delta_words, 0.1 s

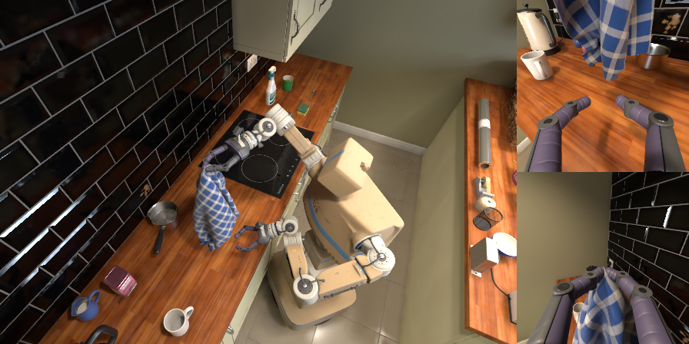R -136 669 574, -74 8 -67, -67 1 74, 0, tips 0 -5 146, 0 9 148. L -56 1126 551, -91 38 -14, -16 0 99, 34, tips 0 26 146, 0 -25 147. Camera 2165, 2 77 64, 100 -3 0

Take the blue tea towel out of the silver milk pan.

R left 1 tipaway 0 open 1t500527483i500459471 L left 24 down 6 away 9 ccw 3 open 1t500501500i500499500
